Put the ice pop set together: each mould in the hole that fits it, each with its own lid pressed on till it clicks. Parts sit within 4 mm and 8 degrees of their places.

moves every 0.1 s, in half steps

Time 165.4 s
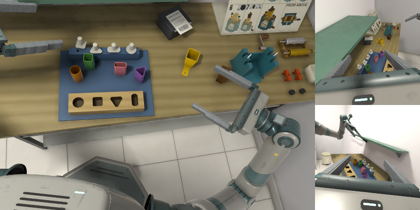C569 R562651316415507552551487585128e616718236 L451641348570551551560496420128e341663310

R500498498 L500498498
B496501500
B485503500
B469507500
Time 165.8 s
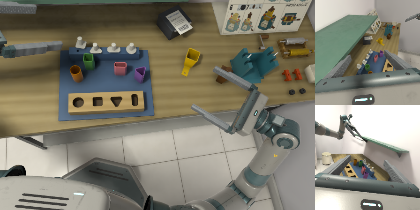C569 R562651315415507552551488585128e615718234 L451642348570551550560496420128e340663308

B455510499
B446513499
B442513500
B442513500
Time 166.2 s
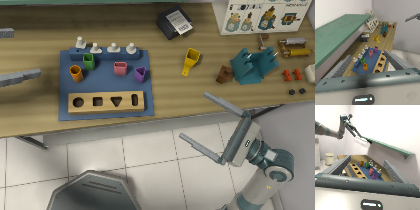C569 R551650291415507552551487585128e606718214 L439641323570550551560497420128e331663289

B448512499
B459510499
B472506500
B487502500
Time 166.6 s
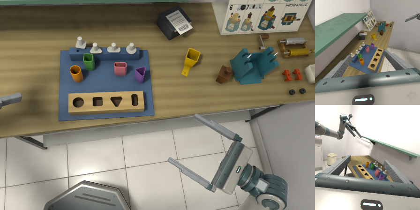C569 R544650277415507552551487585128e598718198 L432641309570550550560496420128e323663273

hold
hold
hold
hold
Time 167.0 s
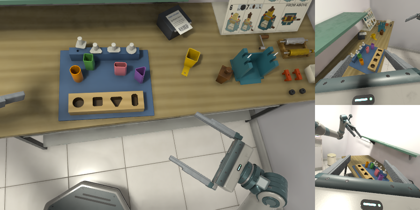C569 R545651278415507552551487585128e598718197 L434642311570551550560496420128e323663272

hold
hold
hold
hold
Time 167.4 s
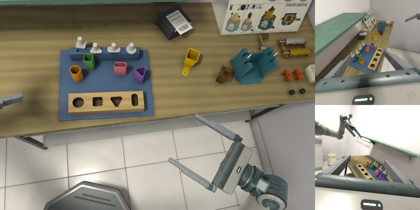C569 R544651277415507552551487585128e598718197 L433641310570551550560496420128e323663272

R493514523498500498500 L500498498
R485530548496502496489
R477552579491504491500
R473566600486508487490
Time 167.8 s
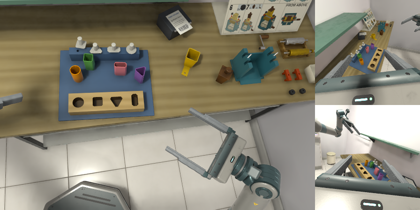C569 R543655284416510553552488585117e597718200 L433641310570551550560496420128e323663272

R471574612482510484500
R469578616480512482491e490486568
R469578616480512480500
R469578616480512480490
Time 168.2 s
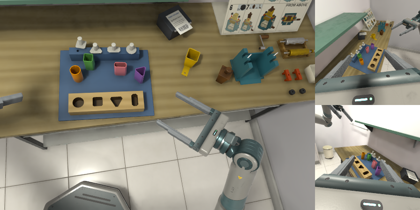C569 R538668303420523555555492583098e595716210 L433641310570551550560496420128e323663272

R471576616480512480500
R471576616480512482491
R471578616480512482500
R471578616480512480491e460480589
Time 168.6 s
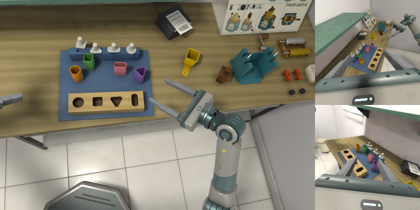C569 R533681323426538556559496581079e592713223 L433641310570551550560496420128e323663272

R471578616478512480500e454478592
R471578614478512480494e450476592
R468580610480512482500e447478585
R468582604484510484500e444482577
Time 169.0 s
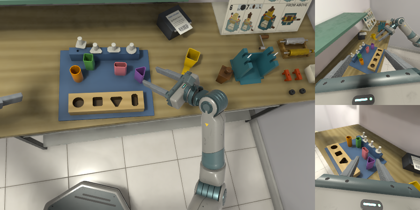C569 R527694342434552554563500577064e584709238 L433641310570551550560496420128e323663272

R469574582488508487500
R475560559
R486538532
hold
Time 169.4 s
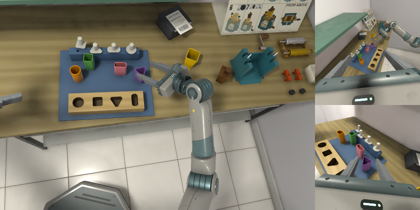C569 R523705354439558553566500576064e577708245 L433641310570551550560496420128e323663272

hold
hold
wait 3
R502496496
hold
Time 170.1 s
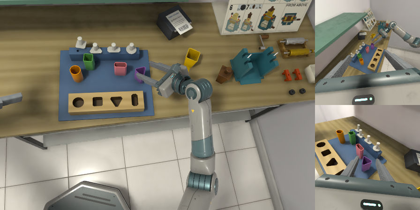C569 R522706355439558554566500575064e577709245 L433641310570551550560496420128e323663272

hold
R502496498
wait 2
R493514505
R485532512
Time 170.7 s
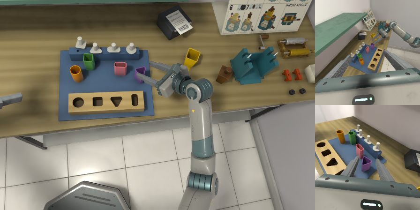C569 R523706355439558554566500575064e577708246 L433641310570551550560496420128e323663272

R476552517500498500500
R476556521
R480550516
R485536514
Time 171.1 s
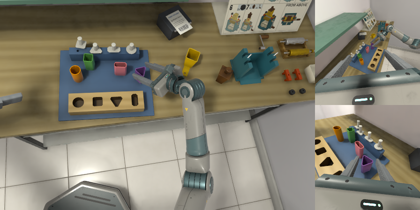C569 R519714358438558553565500576064e573711246 L433641310570551550560496420128e323663272

R491520505
hold
hold
R502498498500500502472
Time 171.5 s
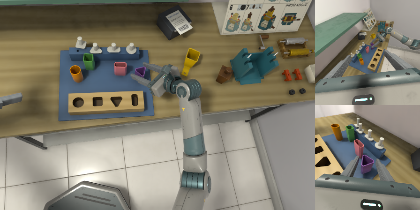C569 R517718359439558553565500576064e572712246 L433641310570551550560496420128e323663272

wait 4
R500498498500500500495
hold
hold
R500474496
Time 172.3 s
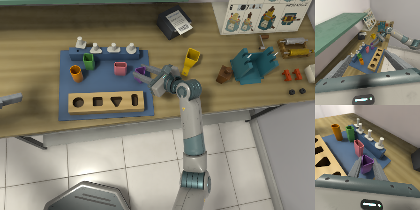C569 R517718359438558553565500576040e572712246 L433641310570551550560496420128e323663272

R499448494500502500500e500484516
R490416483500506500500e504480516
R480404468500510500500e503486512
R461420444502514500500
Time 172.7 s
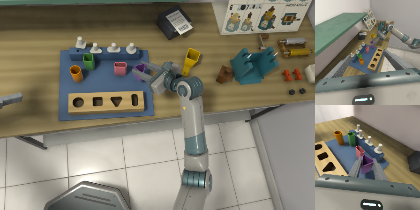C569 R516707357440558555567500574039e573710248 L433641310570551550560496420128e323663272

R447446424500518500500
R435474409500520500500
R430488403500520500500
R428500402500518500500e466550468
